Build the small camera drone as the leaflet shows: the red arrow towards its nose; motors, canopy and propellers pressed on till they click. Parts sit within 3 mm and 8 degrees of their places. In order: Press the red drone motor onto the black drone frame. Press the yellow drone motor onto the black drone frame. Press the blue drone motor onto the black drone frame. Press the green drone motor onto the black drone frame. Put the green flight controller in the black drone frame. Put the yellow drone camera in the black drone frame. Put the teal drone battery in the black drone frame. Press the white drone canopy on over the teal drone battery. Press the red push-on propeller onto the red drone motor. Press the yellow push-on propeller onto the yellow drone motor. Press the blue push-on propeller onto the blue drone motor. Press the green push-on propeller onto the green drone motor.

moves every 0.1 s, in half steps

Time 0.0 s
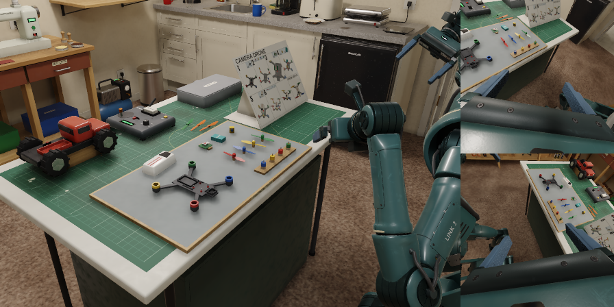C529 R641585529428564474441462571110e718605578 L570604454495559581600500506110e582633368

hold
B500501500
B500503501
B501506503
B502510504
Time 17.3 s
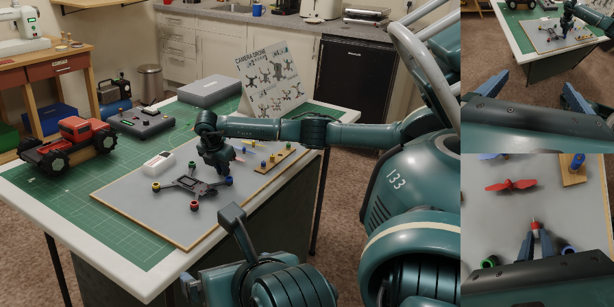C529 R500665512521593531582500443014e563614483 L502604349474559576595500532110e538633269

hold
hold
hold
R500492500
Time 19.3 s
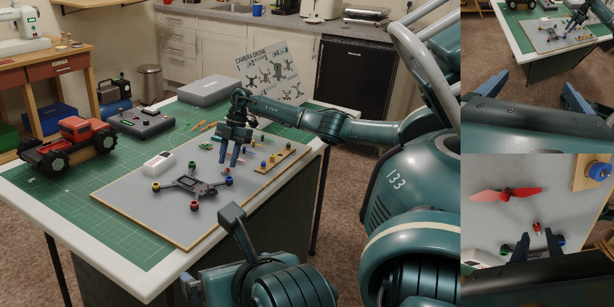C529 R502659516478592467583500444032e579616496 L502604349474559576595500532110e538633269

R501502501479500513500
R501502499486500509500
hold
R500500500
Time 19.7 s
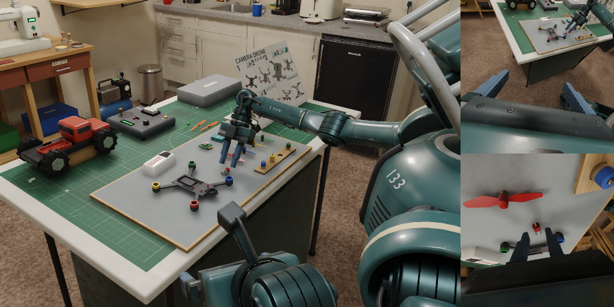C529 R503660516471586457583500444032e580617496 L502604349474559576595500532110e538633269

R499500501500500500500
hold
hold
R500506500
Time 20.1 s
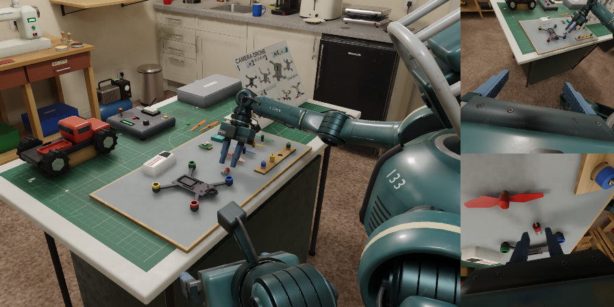C529 R502660516471586457583500444032e579617496 L502604349474559576595500532110e538633269

R500512500
R500520500500502500500
R500520500
R500516500
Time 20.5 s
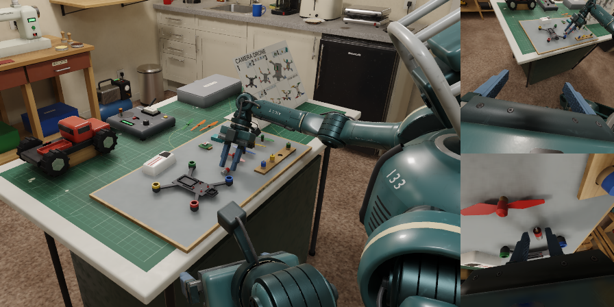C529 R502663516471586458582500443032e580618495 L502604349474559576595500532110e538633269

R500512500
hold
hold
R500500500500500500468
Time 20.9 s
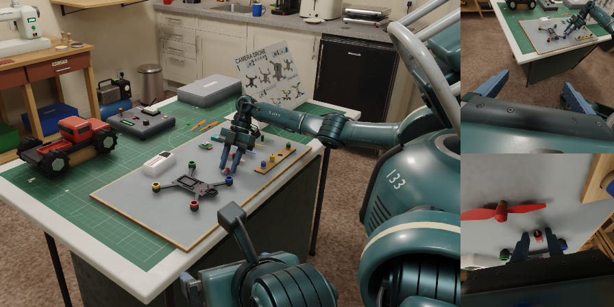C529 R502665516471586458582500443032e579619495 L502604349474559576595500532110e538633269

hold
hold
hold
hold
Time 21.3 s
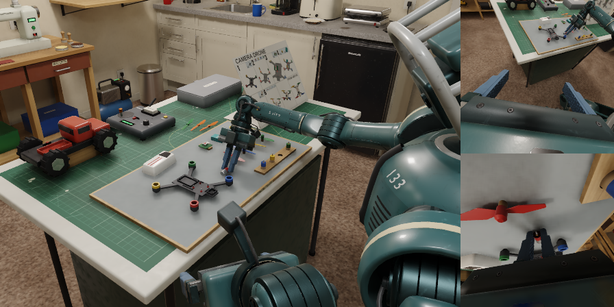C529 R502665516471586458582500443015e579619495 L502604349474559576595500532110e538633269

hold
R500498500
R500486500
R501476501
R501476501506494503500
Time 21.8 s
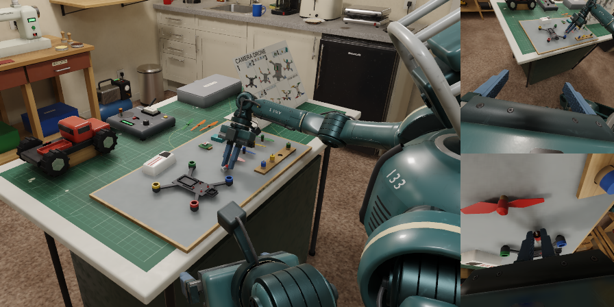C529 R503661516471586458582501443015e580618495 L502604349474559576595500532110e538633269

R500482500513486507500
R499482499520480511500
R499480499523478513500
R498478493523476513500
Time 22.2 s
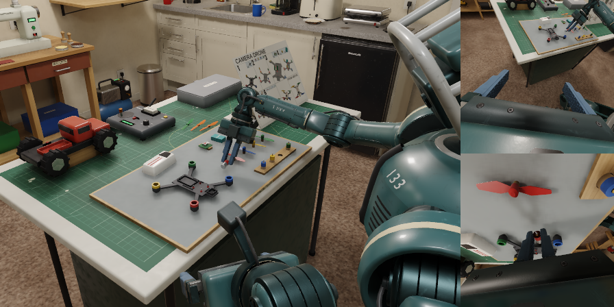C529 R502657516469589467589515458015e584619497 L502604349474559576595500532110e538633269

R497476486524476512500
R495476479524476512500
R495478476523474513500
R493480472523474513500e517514502
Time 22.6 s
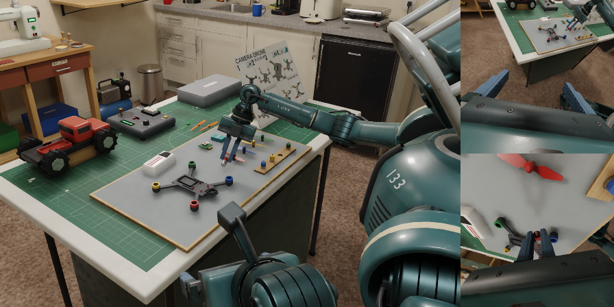C529 R501652511466591478593530480015e589620499 L502604349474559576595500532110e538633269

R493482469526476513500
R494484465524476512500
R494484465523474513500
R492488465523474513500
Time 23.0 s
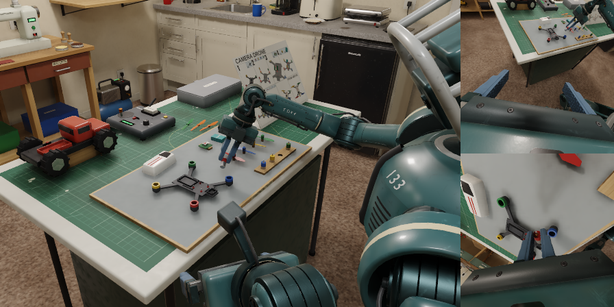C529 R500648503459591488591541505015e592622500 L502604349474559576595500532110e537633269

R492490465524476512500
R492492462524476512500
R492492462523476513500
R492494462525476515500
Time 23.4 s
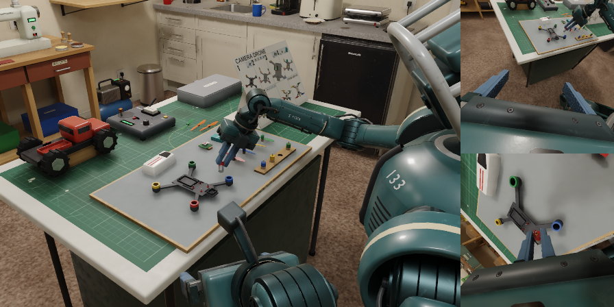C529 R498646495452588497583547529015e595624500 L502604349474559576595500532110e537633269

R493494463525474515500
R492496462524474512500
R490498461524476512500
R490498461523476513500
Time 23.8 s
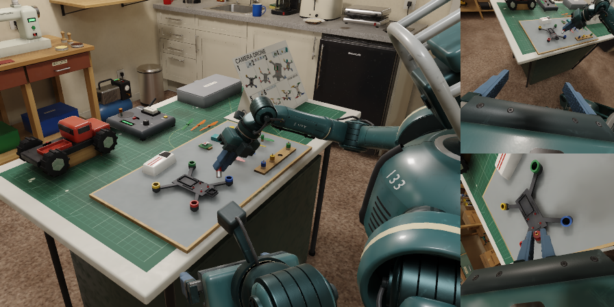C529 R496646486444582503571546553015e596625500 L502604349474559576595500532110e537633269

R493498461523476513500
R492498462526474513500
R490502461526474513500
R490504461523476513500
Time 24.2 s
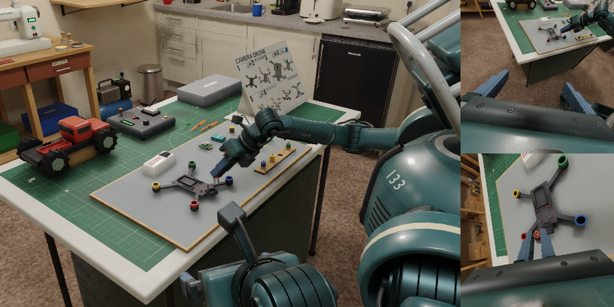C529 R494646477434575507554540574015e597626500 L502604349474559576595500532110e537633269

R493504461523476513500
R493504463524476512500
R493506469524474512500
R493506472523474513500
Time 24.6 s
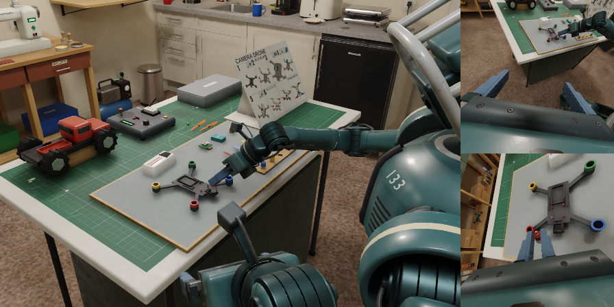C529 R492647470426567507535529589015e598628499 L502604349474559576595500532110e537633269

R493506475525476515500
R495510479526476513500
R497510483524476512500
R497510489524474512500
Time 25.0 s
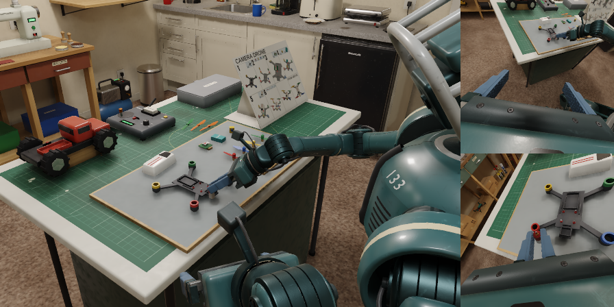C529 R491648465419558504515514598015e600630499 L502604349474559576595500532110e537633269

R497508492523476513500
R497506494520480511500
R499506499516484509500
hold
